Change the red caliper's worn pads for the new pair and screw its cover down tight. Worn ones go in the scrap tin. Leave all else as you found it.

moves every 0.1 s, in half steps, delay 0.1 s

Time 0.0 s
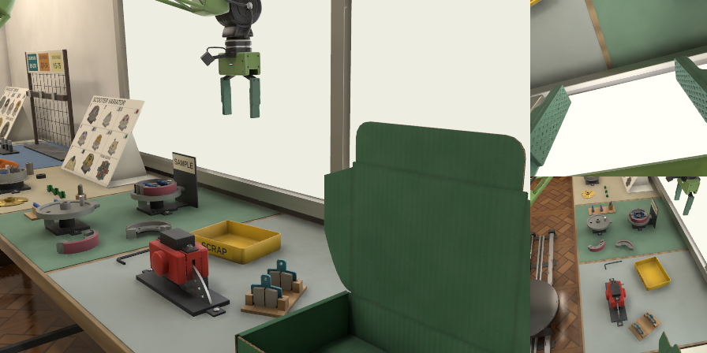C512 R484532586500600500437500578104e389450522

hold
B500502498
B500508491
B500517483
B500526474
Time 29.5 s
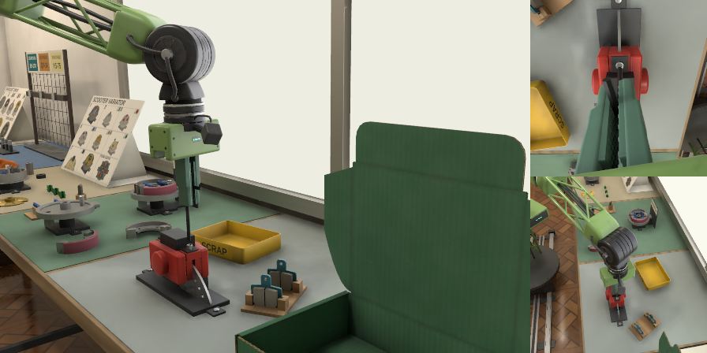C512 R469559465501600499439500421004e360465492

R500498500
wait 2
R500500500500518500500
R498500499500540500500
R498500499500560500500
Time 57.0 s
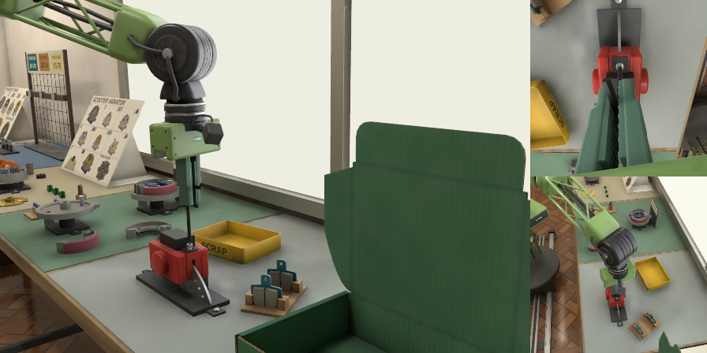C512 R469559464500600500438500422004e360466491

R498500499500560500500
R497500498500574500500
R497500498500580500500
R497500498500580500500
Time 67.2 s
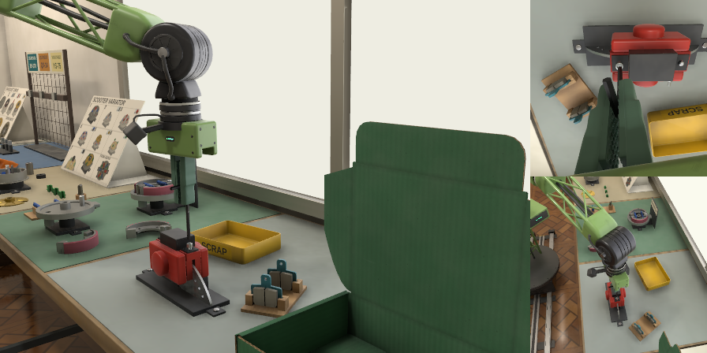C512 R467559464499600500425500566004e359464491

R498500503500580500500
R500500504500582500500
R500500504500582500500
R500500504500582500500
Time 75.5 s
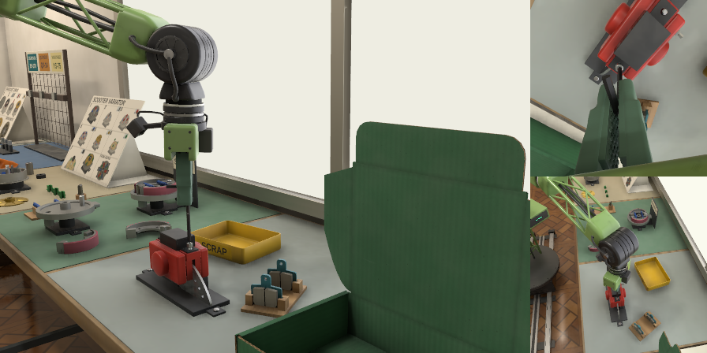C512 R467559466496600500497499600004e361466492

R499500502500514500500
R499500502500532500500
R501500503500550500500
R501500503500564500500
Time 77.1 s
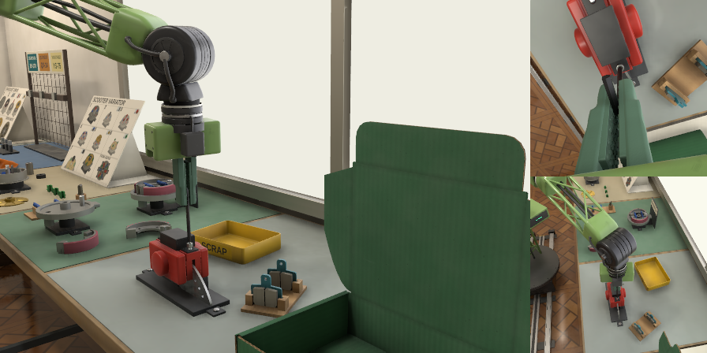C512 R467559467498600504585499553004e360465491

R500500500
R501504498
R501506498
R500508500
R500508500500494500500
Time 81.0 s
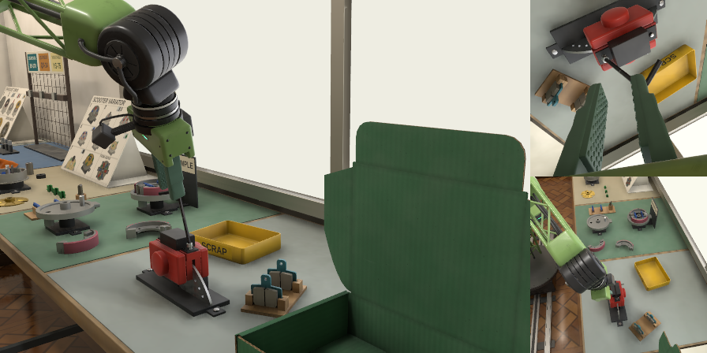C512 R463552460504590544437469571024e356468473

R505536507524456454500
R505536507519460449500
R505534507518464448500
R505530503514470451500
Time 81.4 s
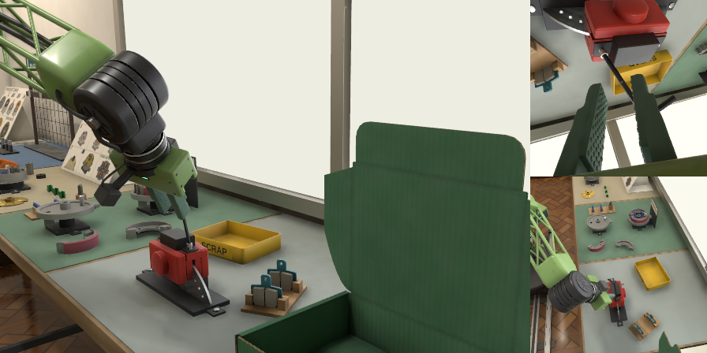C512 R464560462515577562410486541024e356470467

R505526503511476456500
R503518504505482466500
R502512501503490479500
R502506501501496489500
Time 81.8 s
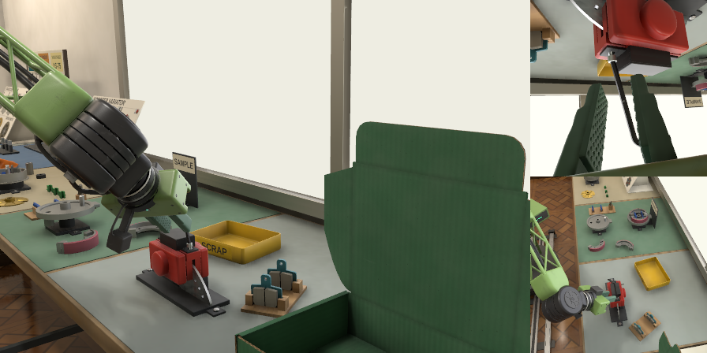C512 R465565462526565571404514523024e356473463

hold
hold
R503502506
R504506514500498500496
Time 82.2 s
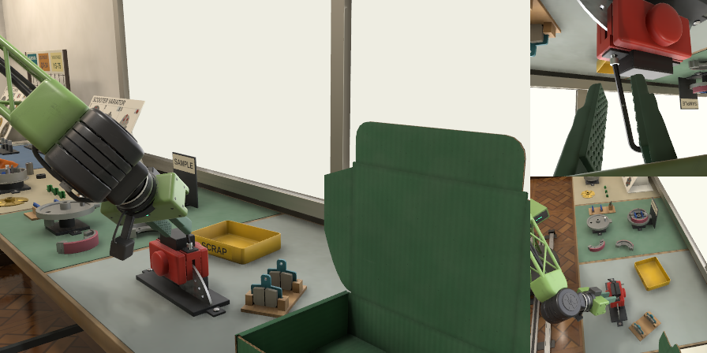C512 R466566463528564572404518521024e356473462

R507510520
R508510523501498498500
R508506518
R505502512
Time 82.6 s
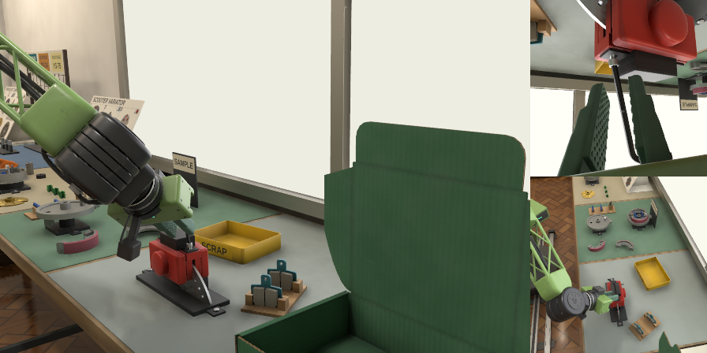C512 R467568466527563573404518520020e357474464

hold
hold
R500500500500500500480
hold
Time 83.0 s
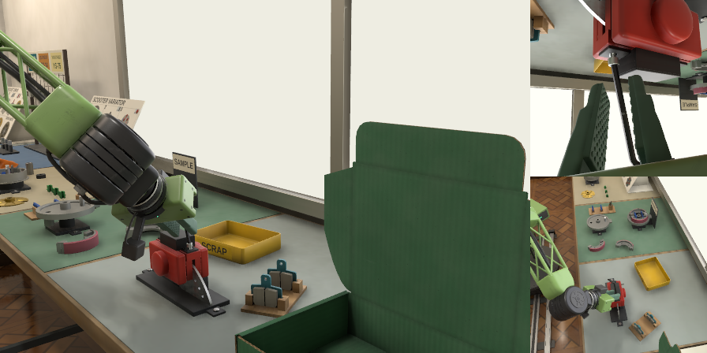C512 R468568468527563573404519520020e358474465

hold
hold
hold
hold
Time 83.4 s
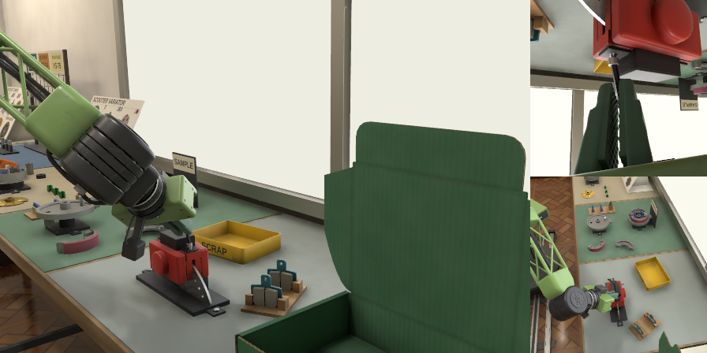C512 R468568468527563573404519520005e358474465

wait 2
R500500500503500504500
R502500501504500509500
R503498499506500515500
R503494499506500517500
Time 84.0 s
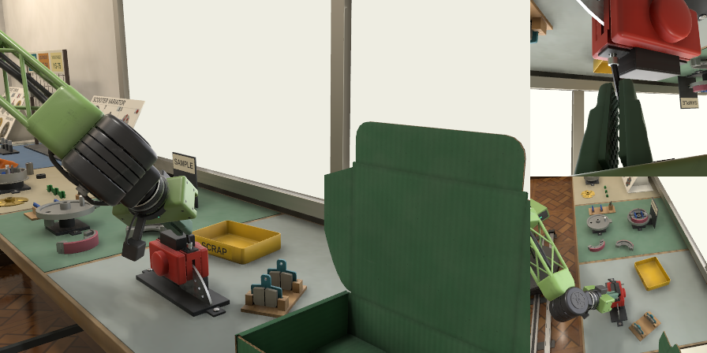C512 R468568468525563574403515520004e358475464

R503484499506498517500
R502474501506500517500
R498468508506510517500
R490466517509520521500
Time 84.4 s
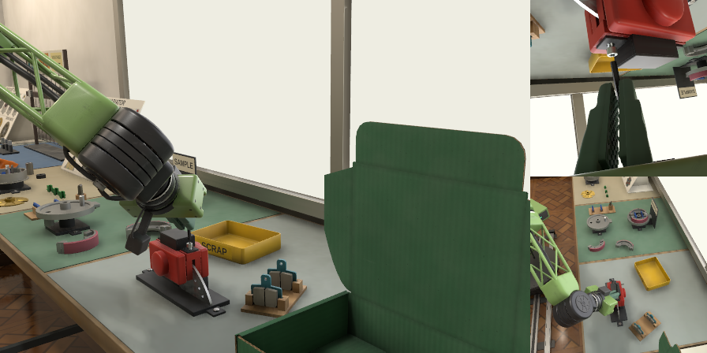C512 R468565468517562576402502520004e361479463

R481478533512534532500
R476496546516548546500
R473504556519558556500
R470512557520564562500
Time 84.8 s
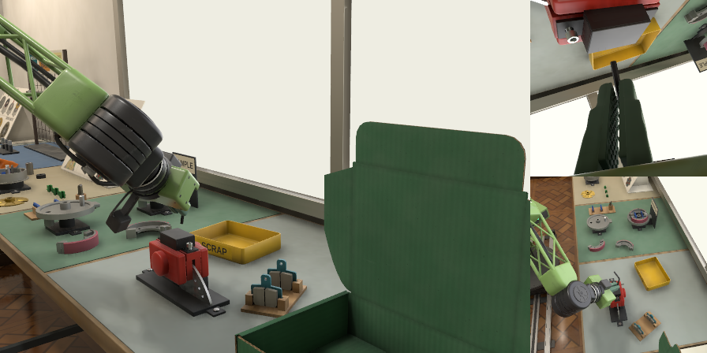C512 R466560473520560577409482538004e357471467

R469520559524566564500
R469524559524568564500
R471530555526568565500
R471530552526568565500
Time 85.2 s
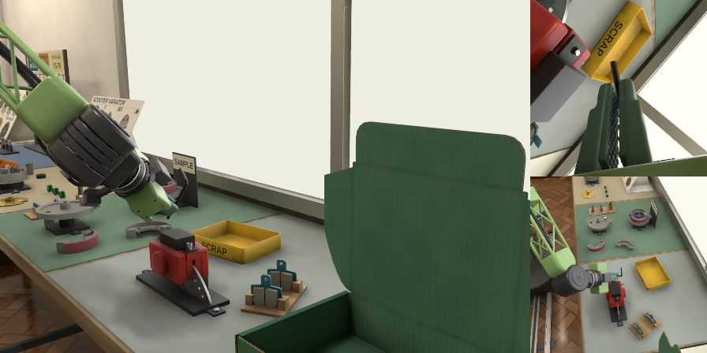C512 R459564486530559575455440565004e351461475

R470532554527568566500
R469530556528568564500
R471532552528568561500
R472532551528568561500
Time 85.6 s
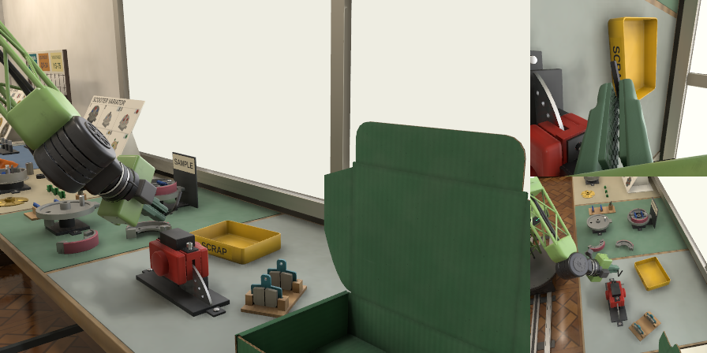C512 R452571499539561569531421553004e347454483

R470534550528568560500
R471536548527570559500
R472536546525570558500
R473538544524568555500
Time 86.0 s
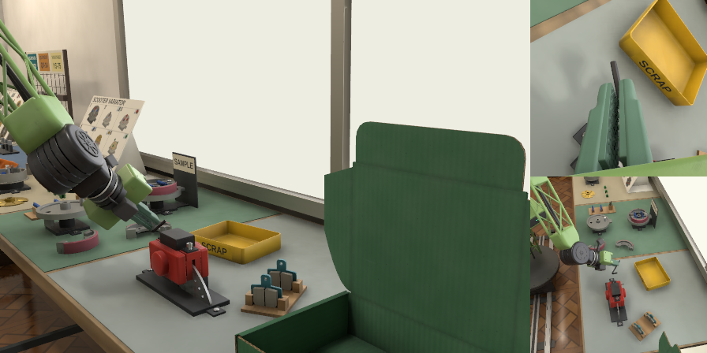C512 R446579510544567560580441507004e344449492

R475542541524568550500
R475542541524570550500
R475542536521564544500
R479542529516552537500
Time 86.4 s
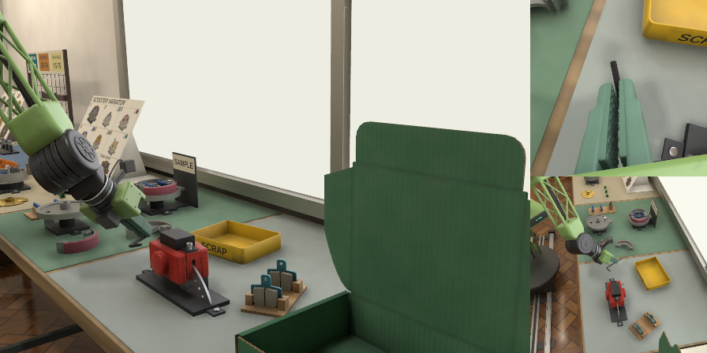C512 R440587519545574550586479454004e344448501

R487538520512538527500
R494530510506522515500
R495524504502508505500
R496516503
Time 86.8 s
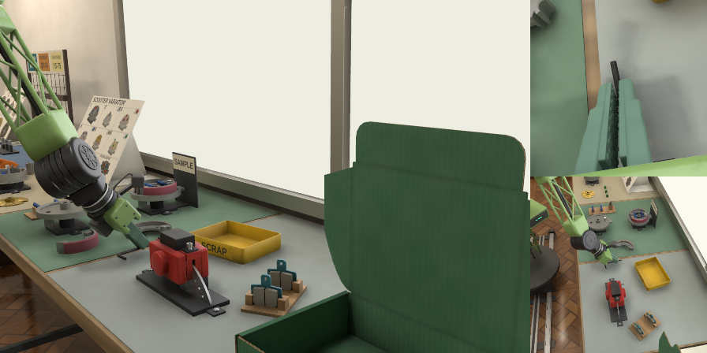C512 R437595524544578544571500430004e347449506

R500508500
R502502501500500500500
hold
R500500500
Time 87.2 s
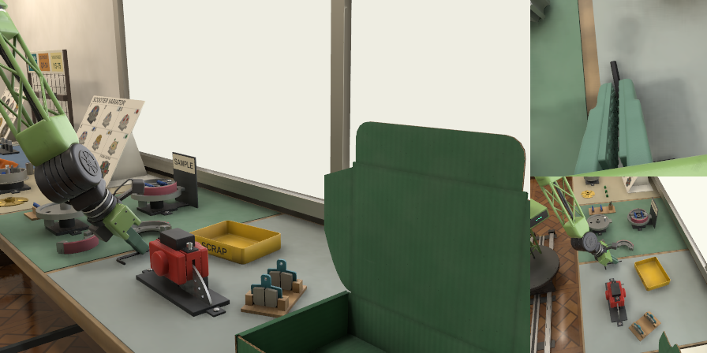C512 R437598524543579544570501429004e348450506

hold
R500500500500500500514
R500498500
R500496500
hold
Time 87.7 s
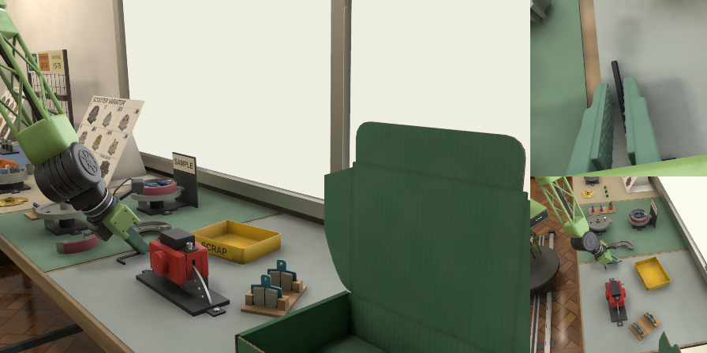C512 R436597524543579544570501429018e348450506

hold
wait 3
R500494500
R501484498
R502472497497494496500
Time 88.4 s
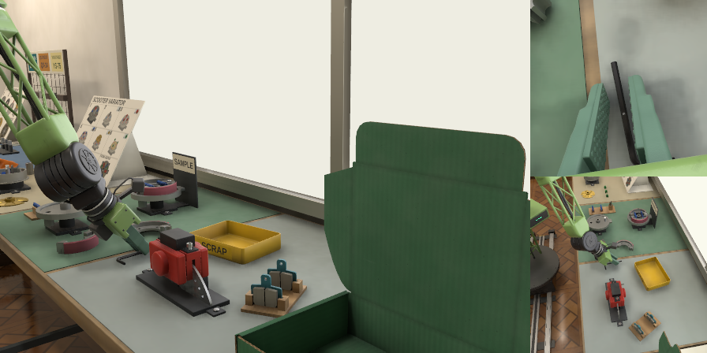C512 R437597524543579544570501429020e347449506

R503464495493484492500
R508460491485468485500
R512458484478452478500
R516460475469432469500
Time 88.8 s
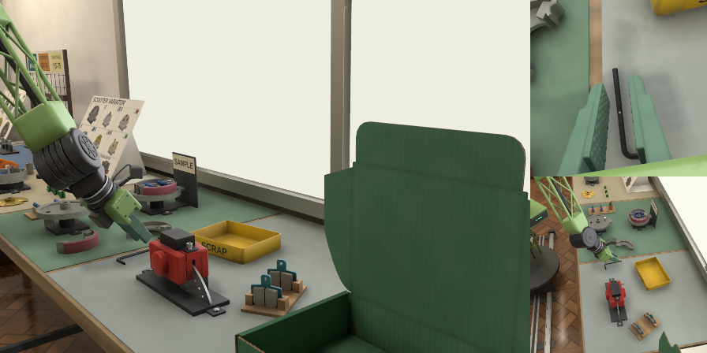C512 R437589523543579544578492438020e343446505

R518462469464418462500
R520464465461412460500
R520464465459410459500
R520466465462412462500
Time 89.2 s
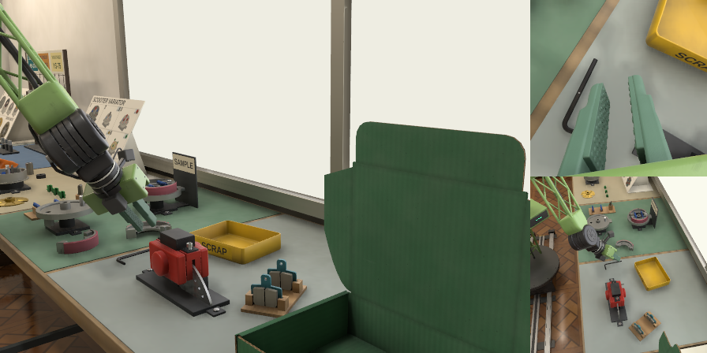C512 R441581517537580547592460496020e341445502

R521472463463416463500
R523478460463414463500
R523480458463412463503
R525482455462410465500
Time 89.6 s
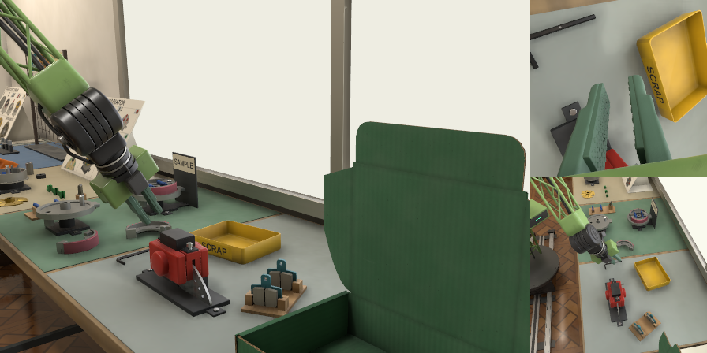C512 R445575510531583546564446555020e341446498

R526484453461408467500
R527486451462408470500
R526486450464408471500
R526486450465408473500
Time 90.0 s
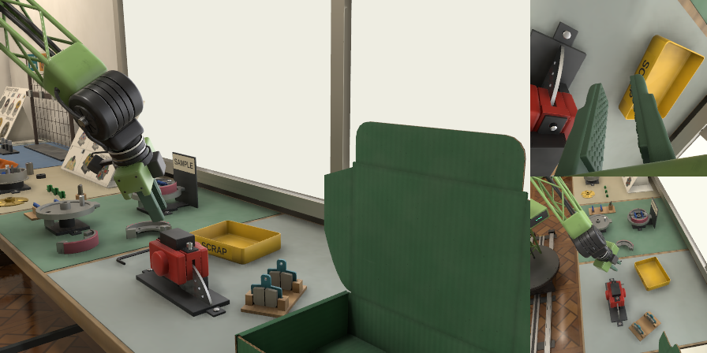C512 R451571498522590539489463592023e344449496

R526486450464408475500
R527486451465410480500
R525486452466414483500
R527494451467412486500
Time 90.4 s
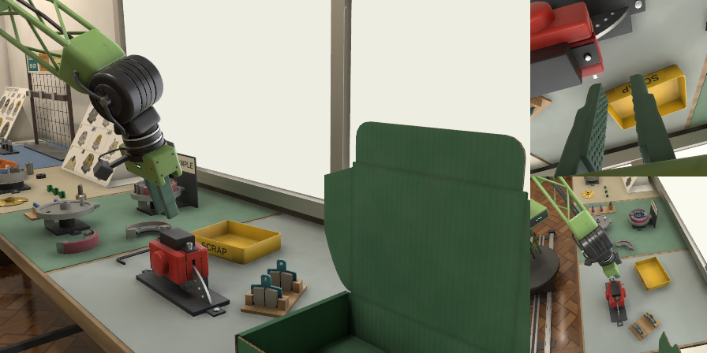C512 R457568487516595527427493568023e348452494

R527498448466410488500
R529506448464408491500
R527510448463410496500
R526516450466416499500
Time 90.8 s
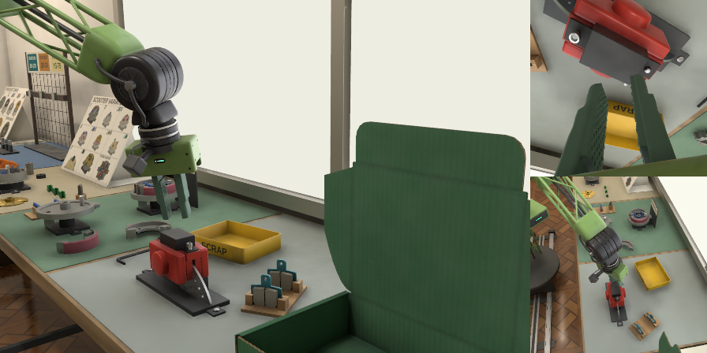C512 R463567476511599511401511506023e353457493

R525516452469424501500
R523518460473436503500
R517520470479450504500
R510514483487470502500
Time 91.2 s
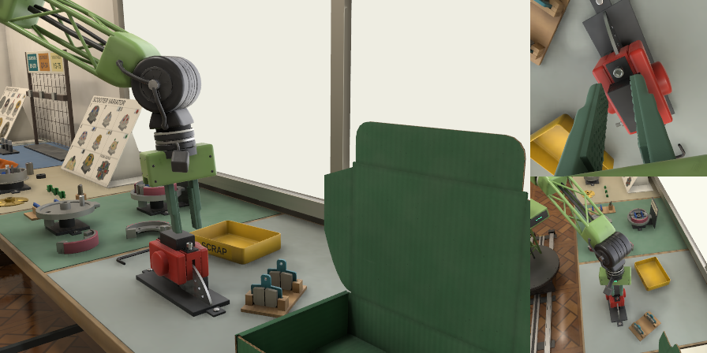C512 R468571466508599494414504449023e358463494

R503512490493486501500
hold
hold
hold
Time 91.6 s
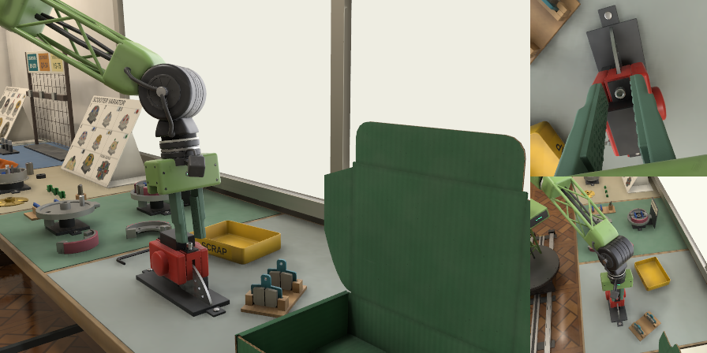C512 R469573464508599489423500437023e360465494

hold
R500506500
R500510500500500500495
R502516501
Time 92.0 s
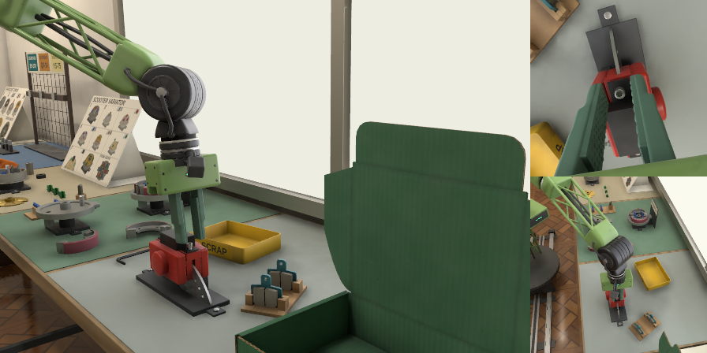C512 R469574464508599489422500437023e360465494

R502518501
R500516500
R500508500
hold
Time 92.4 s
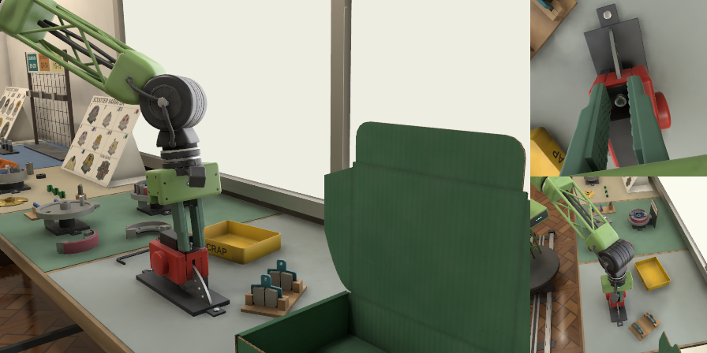C512 R469577464508599489422500437018e361466494

R500500500500500500482
hold
hold
hold
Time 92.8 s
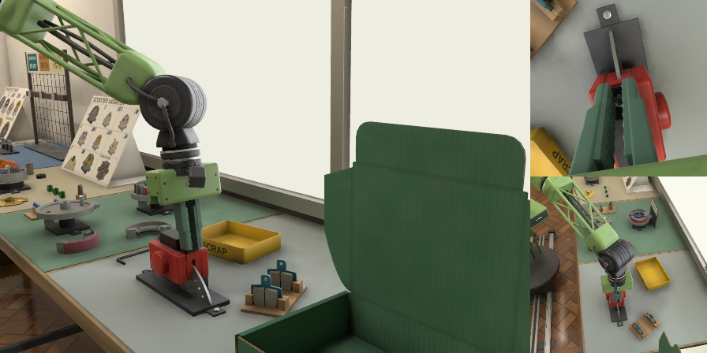C512 R469577464509599489422500437009e361466494

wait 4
R500498500
R500496500
R500494500
R500492500
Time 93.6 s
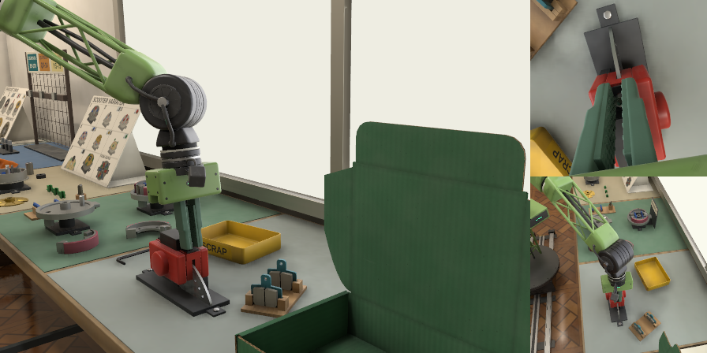C512 R469577464509599489422500437009e361466494

R502484501
R504476505
R514472517
R524476532
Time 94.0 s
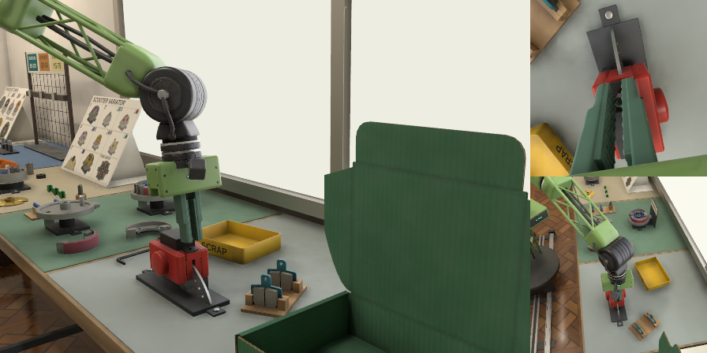C512 R470573464509599489422500437009e360465494

R534496546
R540520555
R545554555
R543578554
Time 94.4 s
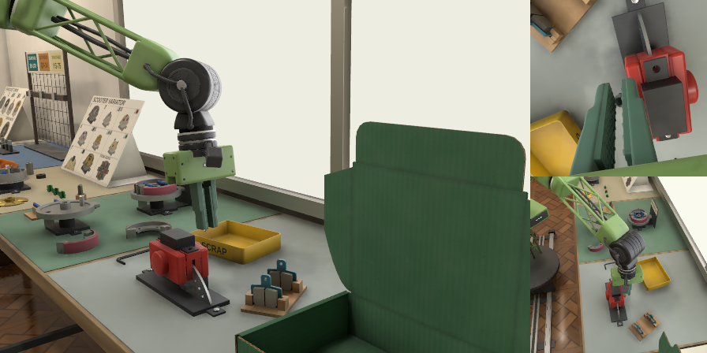C512 R476572473508599489422500437009e364469499

R536584546
R524578534
R516566520
R509552512
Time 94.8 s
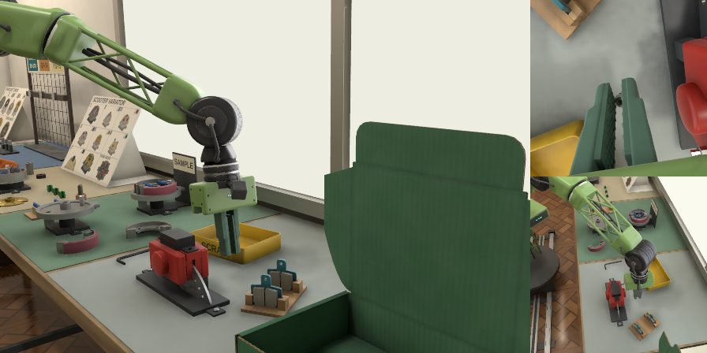C512 R484587482508599489422499437009e374480504

R505534507
R503522504
R500514500
R498508499
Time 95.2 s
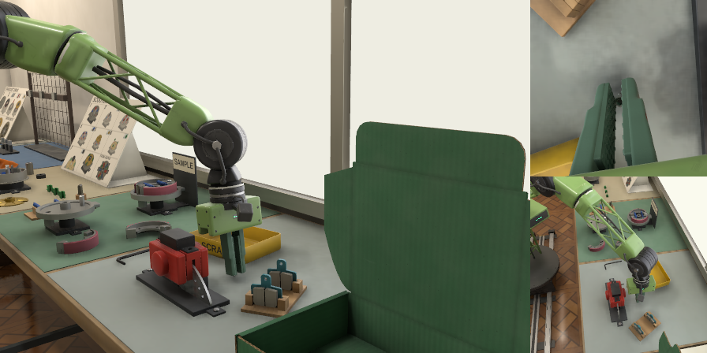C512 R486598485508599489422500437009e377485505

hold
hold
R500502500500500500513
hold
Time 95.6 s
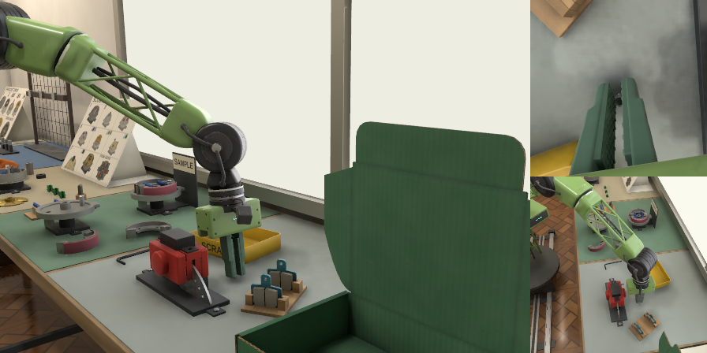C512 R485598485509599489422500437009e377485504

hold
hold
hold
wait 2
R500492500
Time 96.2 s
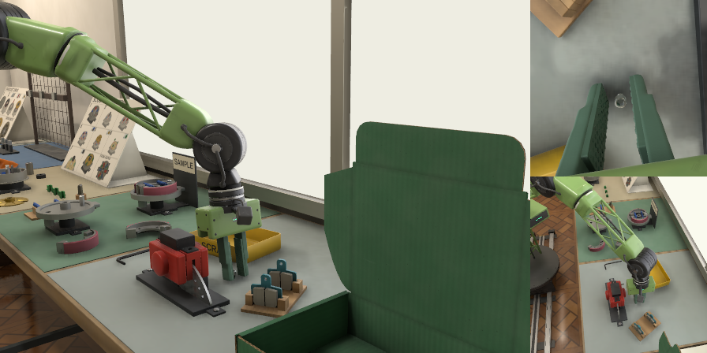C512 R485599485509599489422500437022e377485504

R500482500
R497466496497502498500
R495450493492502498505
R486428488483504493500
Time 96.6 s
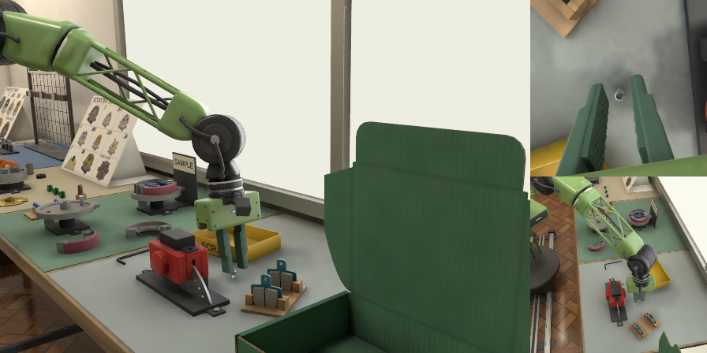C512 R485595484509599488422500437022e376483505

R479412479475506488514
R467396470467506481500
R454396460464504478515
R442416456468498475500
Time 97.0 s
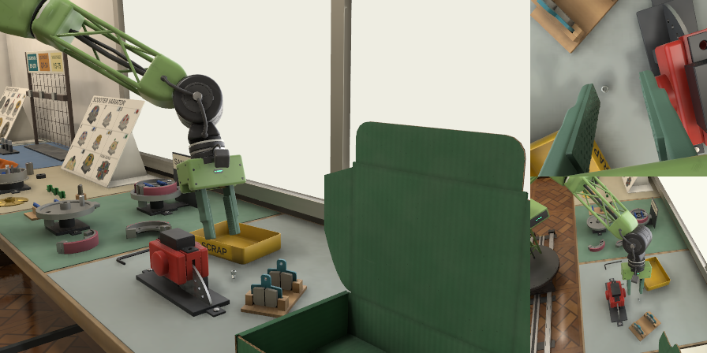C512 R480574479519593468419496441041e366469509

R439448457473494475506
R447486463479494479500
R457508474488494484500
R475518484493494492500
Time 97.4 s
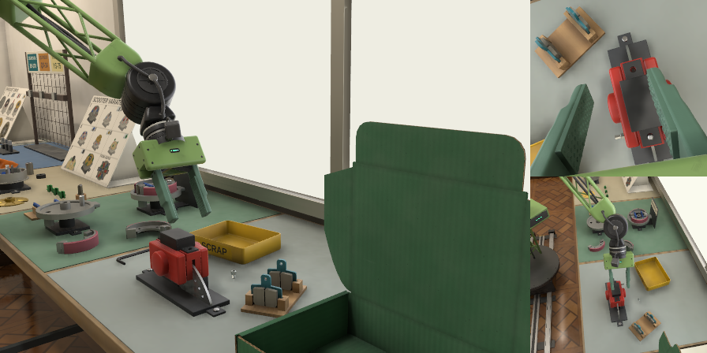C512 R469564471534582454421498439052e350451510

R488516493497496496500
R496512500
R498504499
hold
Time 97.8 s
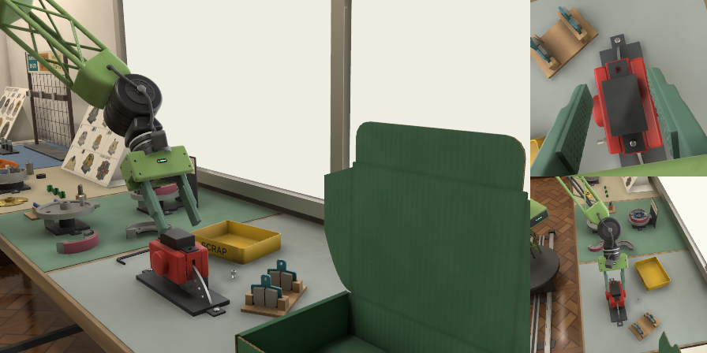C512 R465568469539579453423500437052e348449509

hold
R502508501500500500497
R502516501498500499494
R502526501
R500528500500500500500
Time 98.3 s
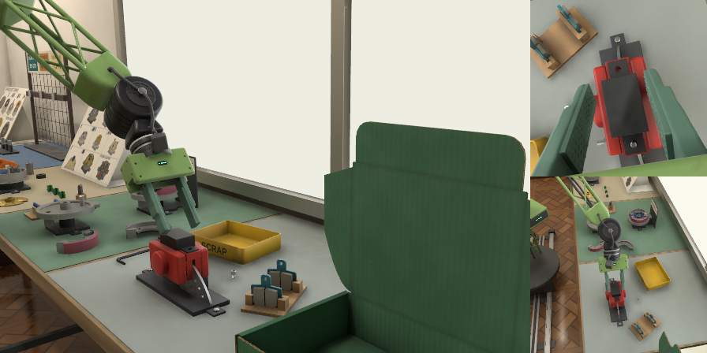C512 R465569469539579453423500437046e349450509

R500524500
R500514500
hold
hold
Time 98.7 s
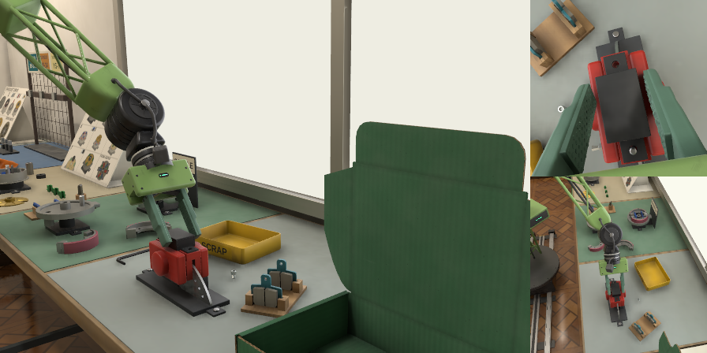C512 R465574469539579452423500437046e351452509

R498500499500500500460
R498500499500500500460
R500500500500500500460
R502500501500500500461
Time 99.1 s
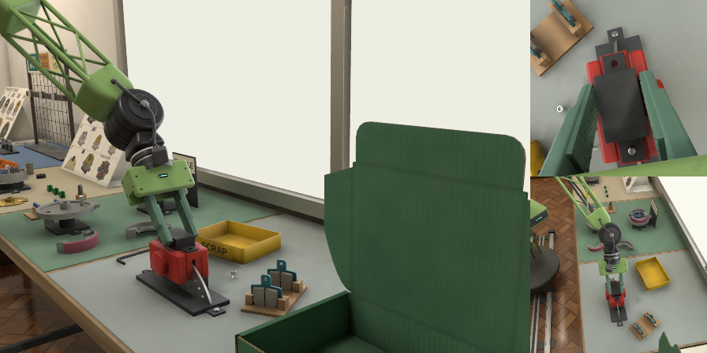C512 R465574469539579452423500437039e351452509

hold
hold
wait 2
R500494500
R500486500
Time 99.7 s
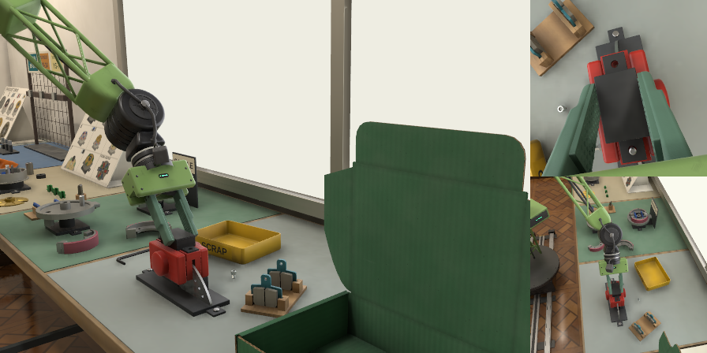C512 R465574469539579452423500437035e351452509

R500474500
R505468503
R519470511
R539480520
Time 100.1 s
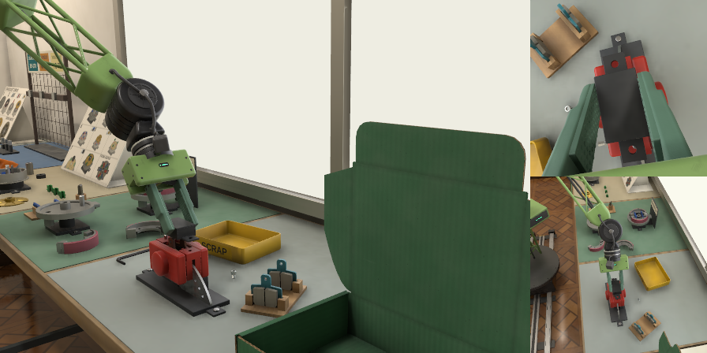C512 R466569469539579452423500437035e349450510

R563504531
R581524539
R588540543
R587542544
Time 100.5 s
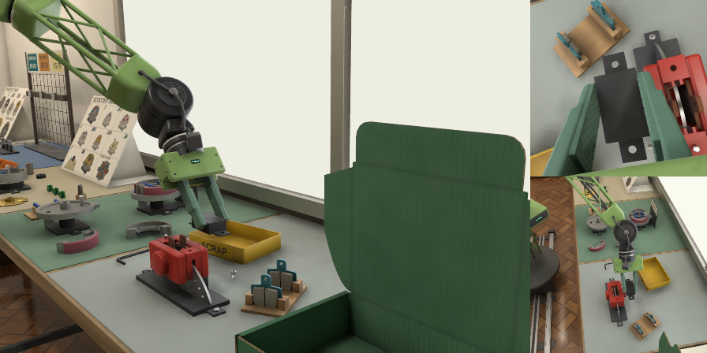C512 R481571477538579452422500437035e356458513

R589546545
R593554547
R589558545
R580558541
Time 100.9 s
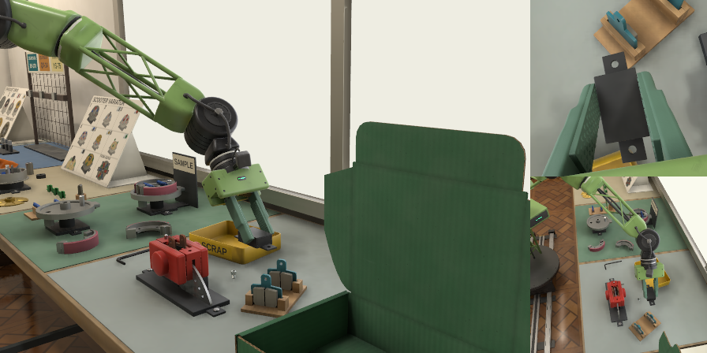C512 R497580485538579452422500437035e371475519

R563552531
R543546522
R524534511
R509526505
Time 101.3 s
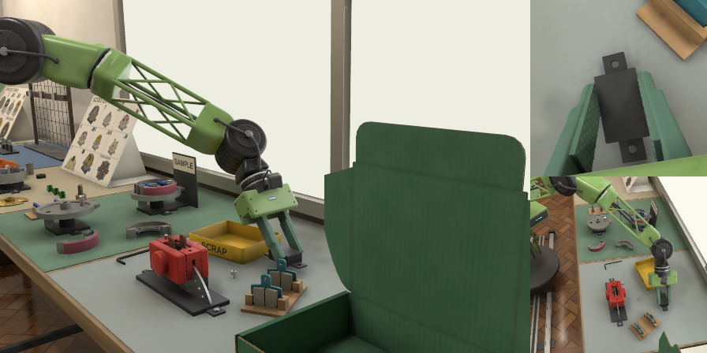C512 R512592493539579452422500437035e382492523

R500516500
R500510500
hold
hold
